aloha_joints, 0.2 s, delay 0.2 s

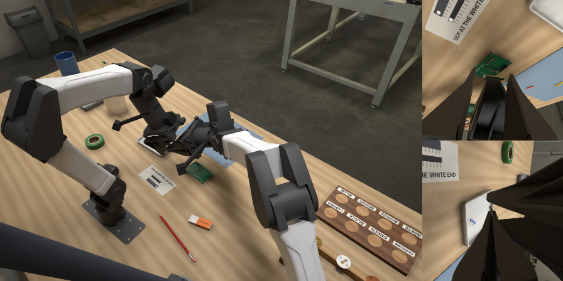R joints 56 50 71 1 51 61, 281 282 92, -16 90 -40, -21 36 91, 2. L joints -4 -20 126 64 70 -74, 274 297 96, 19 -33 -93, 94 33 7, 37. Camera -119 -214 700, 56 47 -68, 62 -78 -3
[-0.073, -0.349, 2.200, 1.114, 1.222, -1.287, 0.49, 0.985, 0.865, 1.237, 0.009, 0.883, 1.067, 0.02]

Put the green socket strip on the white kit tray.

[-0.070, -0.350, 2.199, 1.117, 1.228, -1.290, 0.36, 0.985, 0.865, 1.237, 0.009, 0.883, 1.067, 0.00]
